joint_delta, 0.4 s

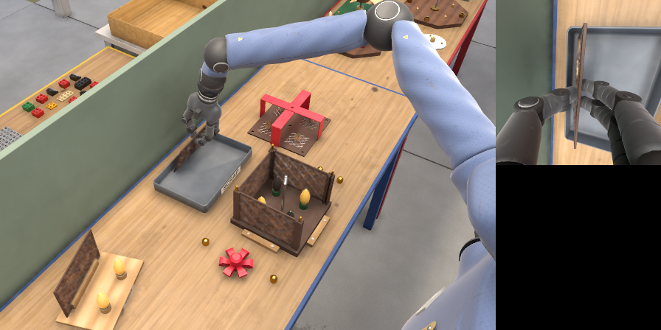R joints 109 35 -123 80 -58 10 -52, 985 -315 112, 25 4 -97, -96 -15 -26, 0, tips 0 -12 176, 15 11 178, -15 10 178. Torso joints 636. Base. Camera 172 504 1161, 41 -56 -72, -79 -61 2

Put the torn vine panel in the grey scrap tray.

R496518501532505480510509t500495500i500505500m500505500 B500500500
